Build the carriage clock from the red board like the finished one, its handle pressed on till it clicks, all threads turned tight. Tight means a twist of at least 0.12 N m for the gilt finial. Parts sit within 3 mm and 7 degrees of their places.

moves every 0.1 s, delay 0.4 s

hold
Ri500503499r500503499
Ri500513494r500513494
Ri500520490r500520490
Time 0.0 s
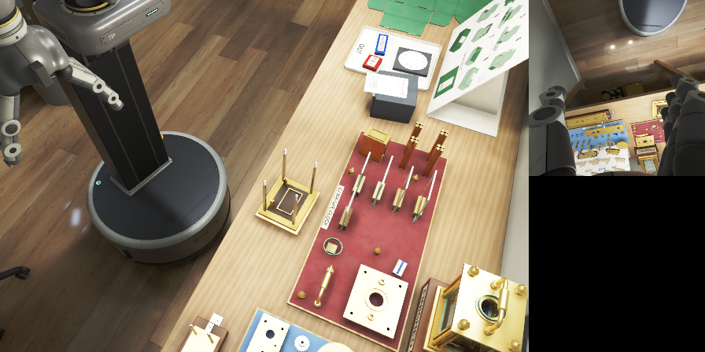C556 R410627367500600500567500574152t500408676i530590678m500590678r470590678e384525457

Ri500528482r500528482
Ri500522485r500522485
Ri500515489r500515489
Ri500508494r500508494
hold
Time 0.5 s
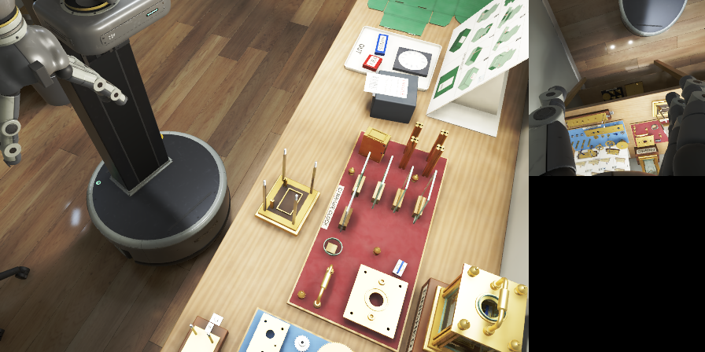C556 R410627367500600500567500574152t500408676i530609669m500590678r470609669e384525457

hold
B504500500
B515500500
B529500500
B542500499
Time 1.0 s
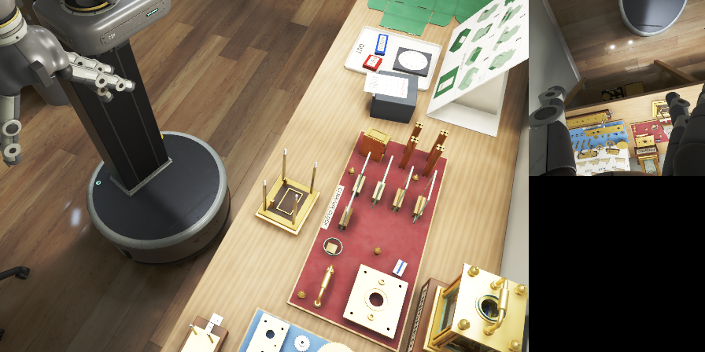C556 R410627367500600500567500574152t500407676i530624657m500590678r470624657e384525457

B551500499
B556500499
B558500500
B556500500
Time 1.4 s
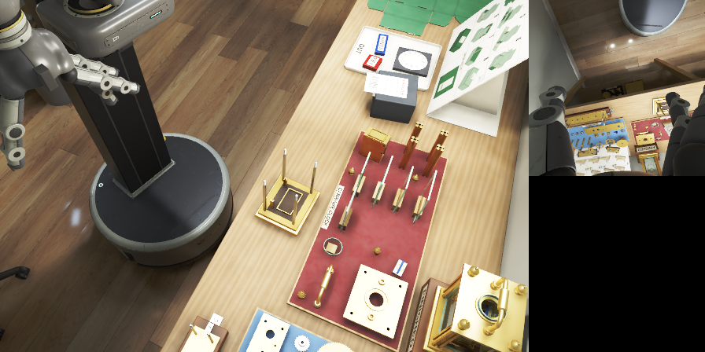C556 R415627363500600500567500574152t500407676i530625657m500590678r470625657e389525452

B550500499
B541500499
B529500500
B515500500
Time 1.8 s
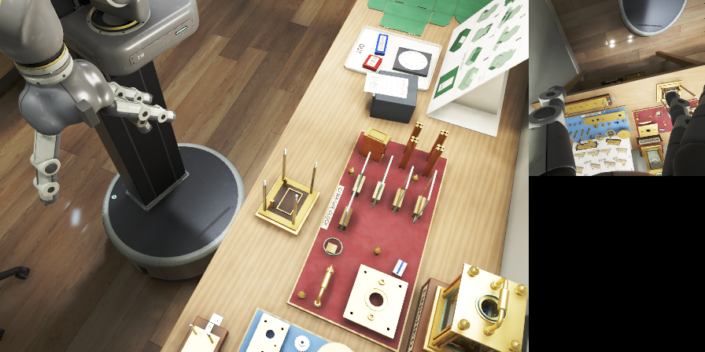C556 R435627344500600500567500574152t500407676i530625657m500590678r470625657e412525432

hold
hold
hold
hold
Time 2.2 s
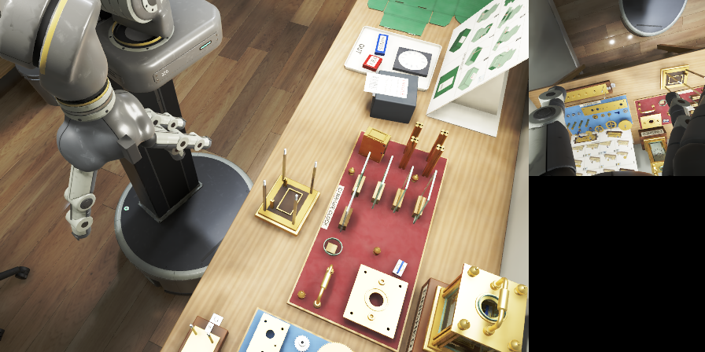C556 R447627334500600500567500574152t500407676i530625657m500590678r470625657e421525423

hold
hold
hold
hold
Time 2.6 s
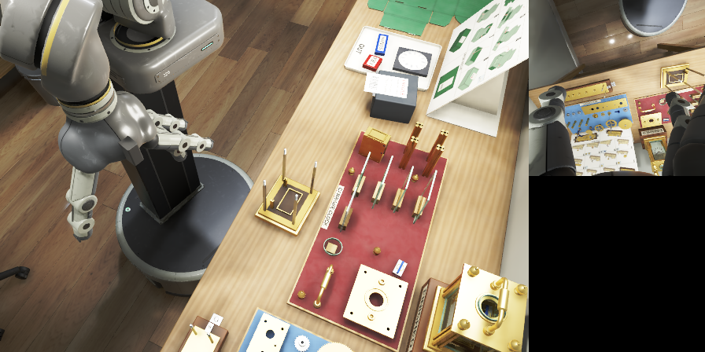C556 R447627333500600500567500574152t500407676i530625657m500590678r470625657e422525423

R510503505t500505500m500495500
R520507512500501500500t500512500m500488500
R531510519500502500500
R539512523500504500500t500510499m500490499
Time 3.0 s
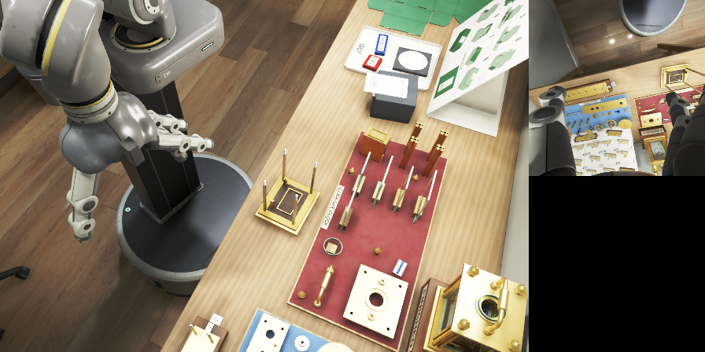C556 R447627333500600500567500574152t500407676i530625657m500590678r470625657e422525423

R543513525500506500500t500508499m500490499
R544514525501508499500t500507500m500489500
R544514525501511499500t500507500m500488500
R544514525500512499500t500507500m500487500
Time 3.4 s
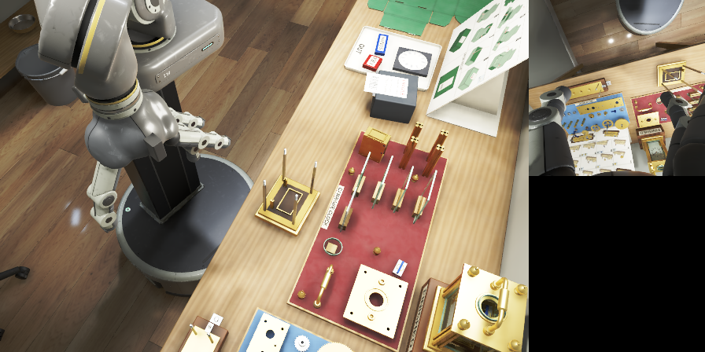C556 R458631339500600500569500572137t500418676i530625657m500579679r470625657e425524425

R543514526500513499500t500507500m500488500
R543514526501514498500t500508500m500488500
R543514525501514498500t500508499m500488500
R544514525501514498500t500509500m500488500
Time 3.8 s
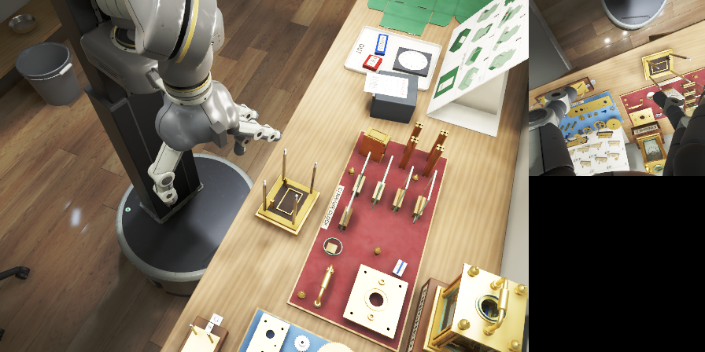C556 R477637351500600501579500561116t500426676i530625657m500565678r470625657e429525424

R544514526500514498500t500509500m500488500e511505485
R544514526500514498500t500510500m500488500e513506484
R543513525500514498500t500510500m500488500e517508486
R544513524500514498500t500510500m500488500
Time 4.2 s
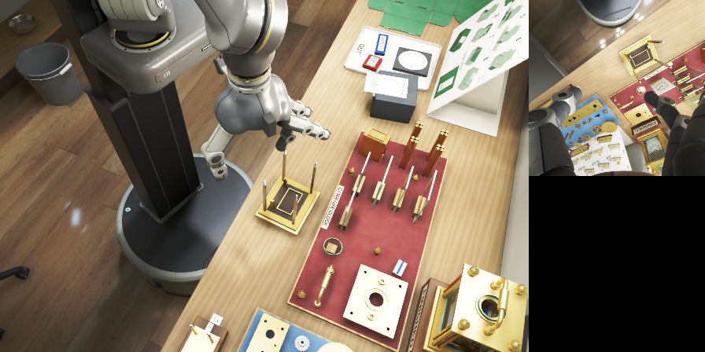C556 R497643362502600501590498543093t500435676i530625657m500551678r470625657e434526420

R544514526501515498500t500510500m500488500
R543514526500514498500t500511500m500489500
R543514525500514498500t500512500m500495500
R544514525500514498500t500512500m500496500
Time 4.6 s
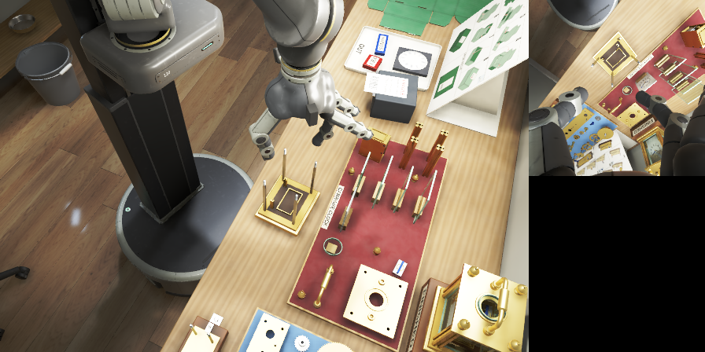C556 R516650373503600501597497522069t500445676i530625657m500537678r470625657e442529413

R543514525500514498500t500512500
R543514525500514498500t500512500
R544513526499514498500
R544513526499514498500t500510497i500498502m500483495r500498502
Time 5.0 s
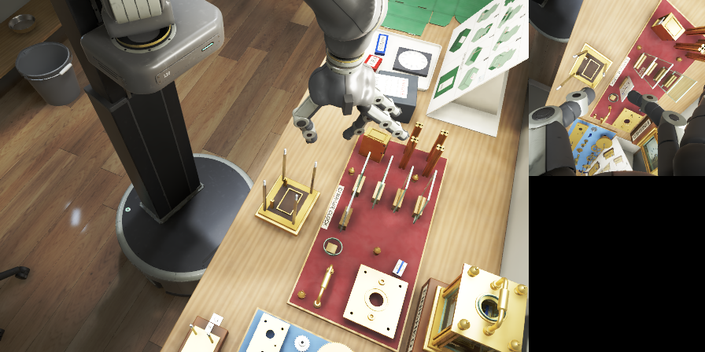C556 R536656385505600500600495500046t500457676i530625657m500526678r470625657e455534409

R544514525500513498500t500503500i500499500m500499500r500499500
R543514524500512499500t500508498i500499501m500490497r500499501
R543514525499510499500t500502501i500501499m500508502r500501499e535522506
R543514526499508498500i500504496r500504496
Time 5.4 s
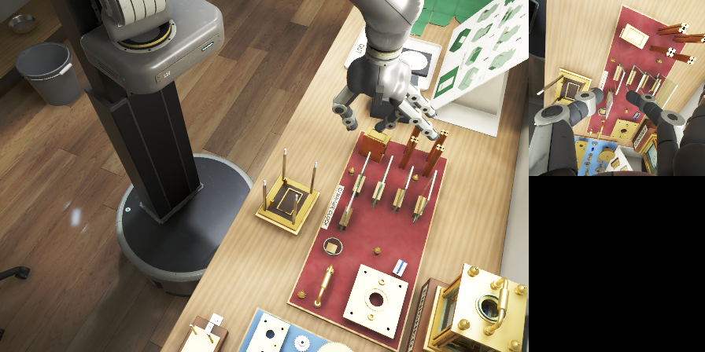C556 R556663396507600499597493478032t500469676i530625657m500524678r470625657e471541409

R540515523500505498500t500499501i500503497r500503497
R535515520500503499500
R524515513i500503497r500503497
R513513507
